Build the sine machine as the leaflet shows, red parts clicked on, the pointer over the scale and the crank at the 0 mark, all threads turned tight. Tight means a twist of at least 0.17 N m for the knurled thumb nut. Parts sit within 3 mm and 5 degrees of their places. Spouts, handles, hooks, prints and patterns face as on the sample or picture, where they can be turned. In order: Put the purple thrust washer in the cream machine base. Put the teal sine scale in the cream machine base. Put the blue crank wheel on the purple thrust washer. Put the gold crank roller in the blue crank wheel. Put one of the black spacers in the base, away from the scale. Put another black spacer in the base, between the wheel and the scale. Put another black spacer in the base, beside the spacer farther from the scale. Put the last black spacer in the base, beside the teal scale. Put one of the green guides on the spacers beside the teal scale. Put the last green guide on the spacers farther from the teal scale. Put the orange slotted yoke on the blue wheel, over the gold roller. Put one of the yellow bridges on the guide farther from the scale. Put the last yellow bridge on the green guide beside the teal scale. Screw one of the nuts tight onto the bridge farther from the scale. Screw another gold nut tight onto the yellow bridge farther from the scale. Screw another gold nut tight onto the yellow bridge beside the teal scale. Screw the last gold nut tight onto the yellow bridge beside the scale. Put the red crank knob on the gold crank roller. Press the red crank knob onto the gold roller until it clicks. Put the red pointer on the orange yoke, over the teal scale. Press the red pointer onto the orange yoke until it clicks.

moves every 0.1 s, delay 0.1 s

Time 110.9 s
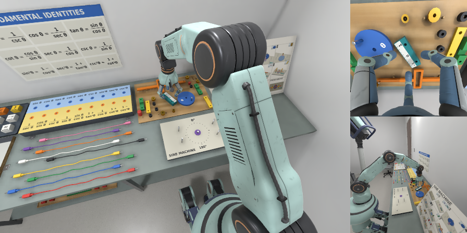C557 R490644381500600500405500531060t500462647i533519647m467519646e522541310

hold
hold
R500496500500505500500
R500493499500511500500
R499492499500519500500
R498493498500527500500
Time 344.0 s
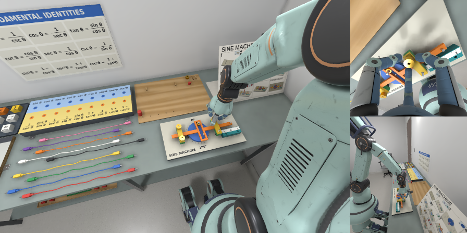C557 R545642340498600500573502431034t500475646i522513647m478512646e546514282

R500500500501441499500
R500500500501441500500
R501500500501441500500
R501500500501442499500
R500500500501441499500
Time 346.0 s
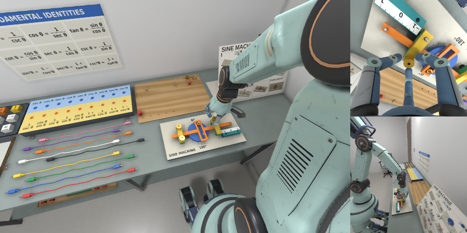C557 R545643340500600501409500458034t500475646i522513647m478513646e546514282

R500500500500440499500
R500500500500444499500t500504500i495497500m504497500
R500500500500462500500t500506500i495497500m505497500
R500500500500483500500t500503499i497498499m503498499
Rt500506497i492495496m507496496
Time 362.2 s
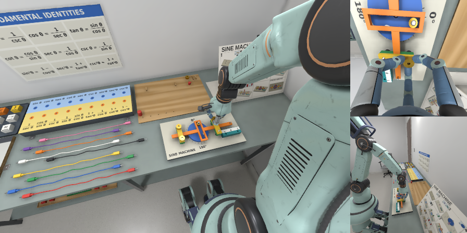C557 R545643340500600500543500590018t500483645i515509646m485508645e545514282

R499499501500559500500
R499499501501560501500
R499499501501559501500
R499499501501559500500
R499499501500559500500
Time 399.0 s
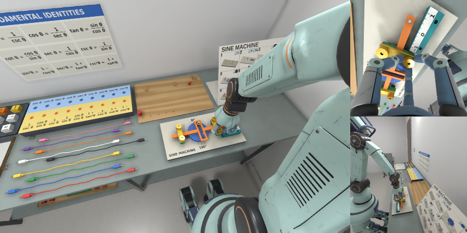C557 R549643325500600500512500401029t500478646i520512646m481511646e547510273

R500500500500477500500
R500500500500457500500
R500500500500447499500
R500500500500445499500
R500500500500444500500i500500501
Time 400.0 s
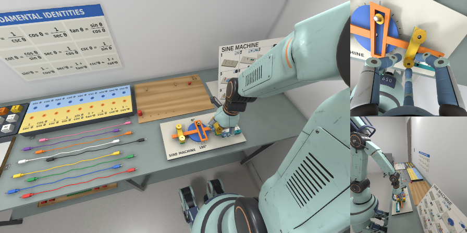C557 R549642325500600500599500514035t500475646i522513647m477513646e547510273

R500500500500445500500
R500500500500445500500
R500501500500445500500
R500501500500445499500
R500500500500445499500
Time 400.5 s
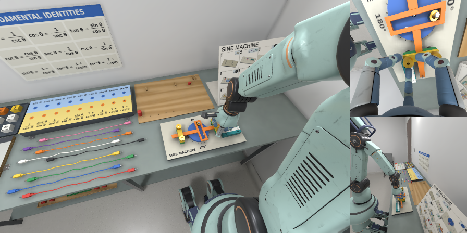C557 R549643325500600500538500593035t500475646i522513647m477513646e547510273

R500499500500444500500
R500500500500445500500
R500500500500445500500
R500500500500445500500
R500500500500445499500
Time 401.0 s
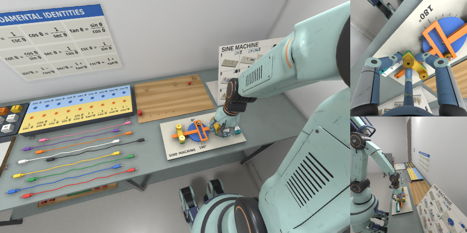C557 R549643325500600500439500579035t500475646i522513647m477513646e547510273

R500500500500444499500
R500500500500445500500
R500500500500445500500
R500500500500444500500
R500500500500445500500
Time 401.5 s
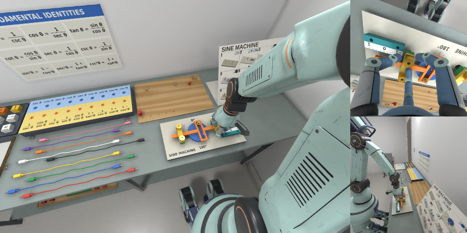C557 R549643325500600500403500477035t500475646i522513647m477513646e547510273

R500500500500445500500t500505501i495497500m505497501
R500500500500445499500t500509501m508495501
R500500500501448499500t500504500i495497499m504498500
R500500500500466500500t500505500i495497500m505497500
R500500500500484500500t500505498i493496497m506497497
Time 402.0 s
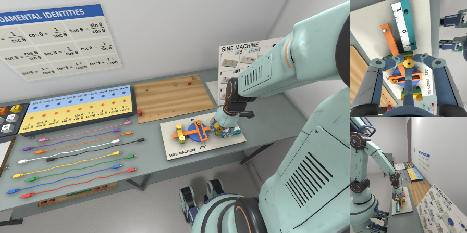C557 R549643325500600500465500406023t500481647i518510647m483510647e547510273

R500500500500495500500t500510496i488493494m512493494
Rt500510495i487492493m513493493
R500500500500500500500m512494494
hold
R500499500500504500500
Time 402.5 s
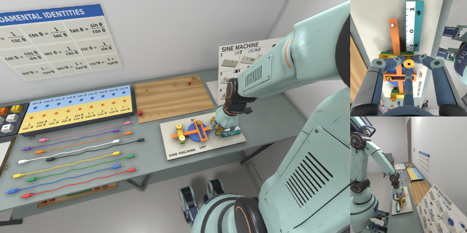C557 R549643325500600500473500404019t500483646i515509646m485508646e547510273

R500499500500525500500
R500500500500547500500
R500500500500557501500i487493493m512493494
R500499500500559501500t500511495i485493492m513491493
R500499500500559500500t500512495i483492491m514490492
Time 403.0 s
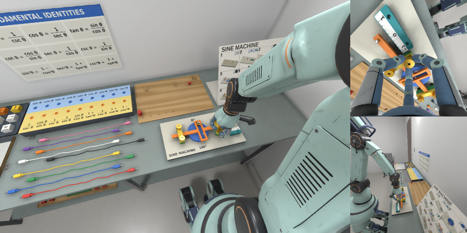C557 R549643325500600500417500444019t500483646i516508646m486509646e547510273

R499499500500559500500t500513494i482492490m515490491
R499499500500559500500
R500499500500558500500
R500499500500558500500
R499499500500559501500
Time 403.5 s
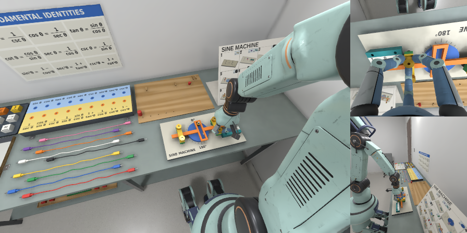C557 R549643325500600500413500549018t500483646i516508646m486508646e546510273

R499499500500559501500
R500499501500560500500
R499499501500559500500
R499499501500560501500
R500499501500559501500
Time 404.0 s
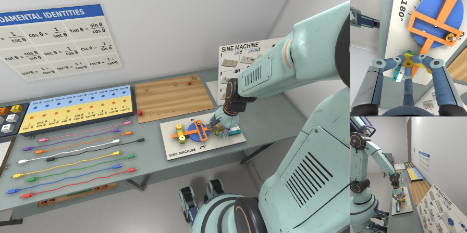C557 R549643325500600500505500600018t500482646i515508646m485508646e546510273

R500499501500559500500
R500499501501559500500
R500499501501559500500
R500499501500560500500
R500499501500559500500
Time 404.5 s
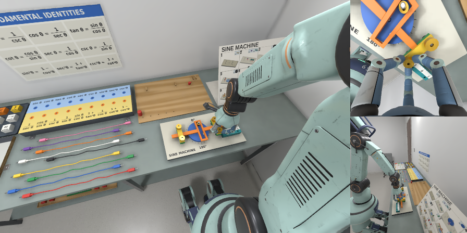C557 R549643325500600500592500539018t500483646i515508646m485508646e547510273

R500499500500559500500
R500499500500559500500
R500499500500559500500
R500499500501559500500
R500499500500559500500
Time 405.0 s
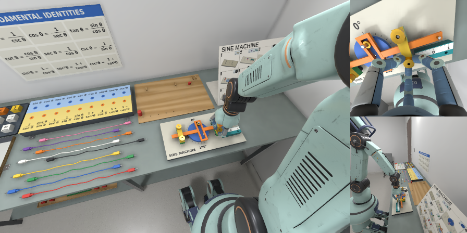C557 R549643325500600500568500427018t500483646i515508646m485508646e547510273

R500499500500556500500t500510496i487494494m512493494
R500499500500538500500t500503498i495498498m504497498
R500499500500520500500t500499500i501500500m499500500
R500499500500509500500t500497500i502501500m497501500
Rt500495500i504502500m496502500
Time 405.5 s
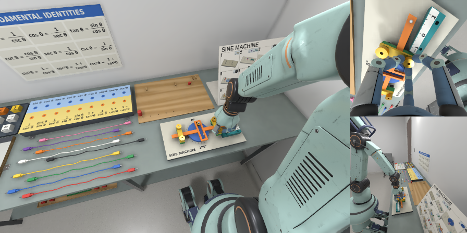C557 R549643325500600500513500401022t500481647i517509647m484510647e547510273

Rt500493500i506504500m494504500
Rt500495500i505504500m495503500
Ri503502500m497502500
R500500500500496500500
R500500500500477500500
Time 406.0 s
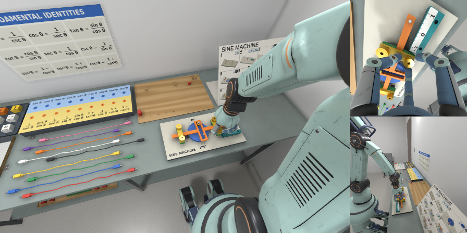C557 R549643325500600500514500401035t500475647i522513647m478513647e547510273

R500500500500456500500
R500500500500447500500
R500500500500446500500
R500500500500444500500
R500500500500444500500
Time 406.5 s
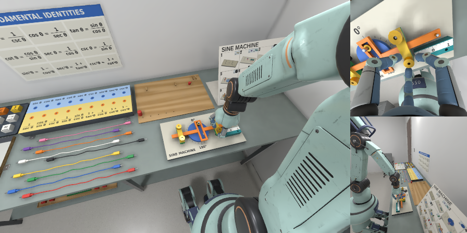C557 R549643325500600500589500454035t500475646i522512647m478513647e547510273

R500500500500445500500
R500500500500445500500
R500500500500445500500
R500501500501445500500
R500501500501444500500
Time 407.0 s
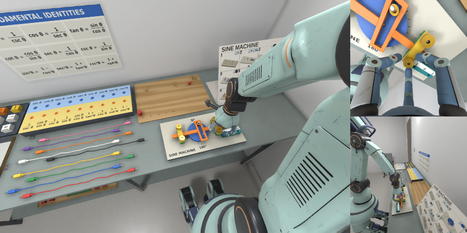C557 R548643325500600500590500544035t500475646i522512647m478513647e547510273

R500500500500445500500
R500500500500445499500
R500500500500445499500
R500500500500445500500
R500500500500444500500
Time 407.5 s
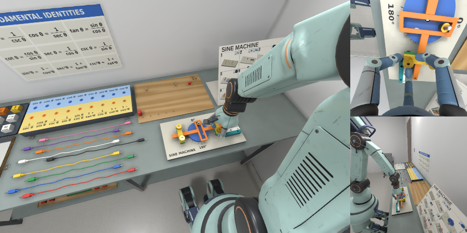C557 R549643325500600500497500600035t500475646i522512647m478513647e547510273

R500500500500445500500
R500500500500446499500
R500500500500445499500
R500500500500444500500
R500500500500445500500
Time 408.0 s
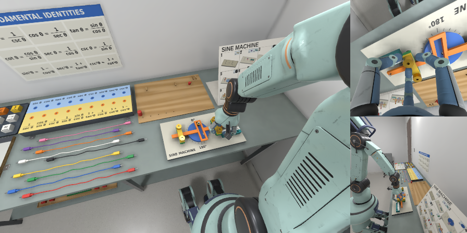C557 R548643325500600500418500557035t500475646i522512647m478513647e547510273

R500500500500444499500
R500500500500444499500
R500500500500445500500
R500500500500446500500
R500500500500445500500t500505500i495498500m504497500
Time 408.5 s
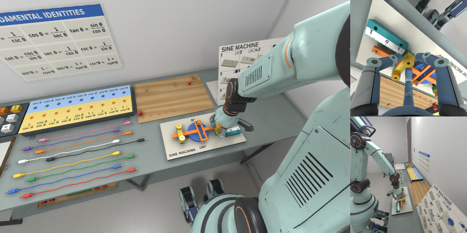C557 R549643325500600500410500457035t500475646i522512647m478513647e547510273

R500500500500445500500
R500500500500448499500t500505500i495498500m504497500
R500500500500466499500t500505500i495497500m505498500
R500500499500484500500t500502499i497498499m503499499
Rt500506497i492495496m508496496
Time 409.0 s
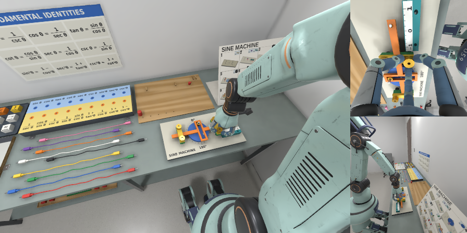C557 R549643325500600500472500404022t500481647i517510647m483509647e547510273

Rt500510495i487492493m513493493
R500500500500500500500t500511496i487492493m514492493
Rt500508497i490494495m510494495
R500499500500504500500
R500499500500525500500
R500499500500547500500
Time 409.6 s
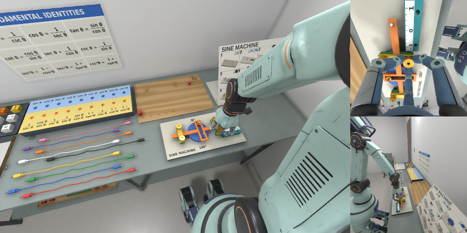C557 R548643325500600500471500404019t500482646i515509646m485509646e547510273

R501499500500557500500t500509496i489494494m510493495
R501499500500558500500t500510495i487493493m512492493
R500499500500559500500t500511494i486492492m514491492
R500499500500559501500t500512494i485491491m515491491
R500499500500560501500
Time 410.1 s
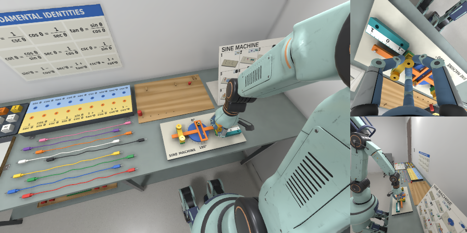C557 R549643325500600500401500484019t500483646i515509646m485509646e547510273

R500499500500560500500m514491492
R500499500500558500500
R500499499500558500500
R500499499500560500500
R500499500500560501500
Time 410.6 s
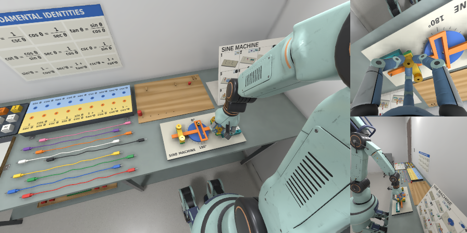C557 R549643325500600500433500575018t500483646i515509646m485509646e546510273

R499499500500560501500
R499499500500558500500
R499499500500559500500i486491492m514490492
R499499500500559500500
R500499500500559501500
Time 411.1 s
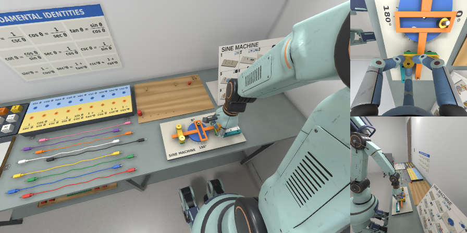C557 R549643325500600500538500592018t500483646i515509646m485509646e546510273

R499499500500559501500
R499499500500560500500
R499499500500560500500
R499499500500559500500
R500499501500558500500
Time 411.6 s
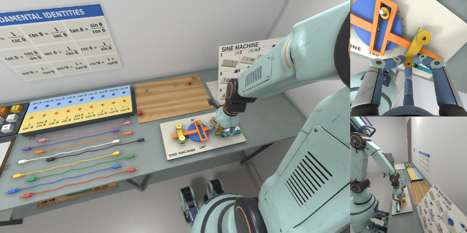C557 R549643325500600500600500506018t500483645i515509646m485508646e546510273

R500499501500560500500
R500498501501559500500
R500498501501558500500
R500499501500556500500t500509496i490492494m511493494
R500499501500539500500t500503499i496497498m504497498
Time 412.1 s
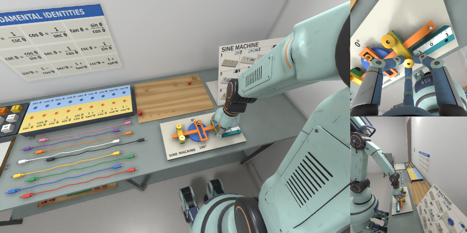C557 R549643325500600500540500409018t500483645i515509646m485508646e547510273

R500498500500520500500t500499500i501501500m499500500
R500499500500508500500t500497500i502502500m497501500
Rt500495500i504502500m496502500
Rt500493500i505503500m494503500
R500500500500500500500t500495500
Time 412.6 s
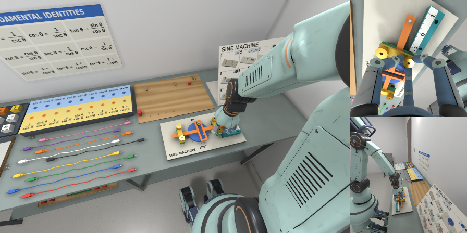C557 R549643325500600500513500401025t500480646i517511646m482510646e547510273

R500500500500496500500t500497500m497502500
R500500500500477500500
R500500500500456500500
R500500500500446500500
R500500500500445500500
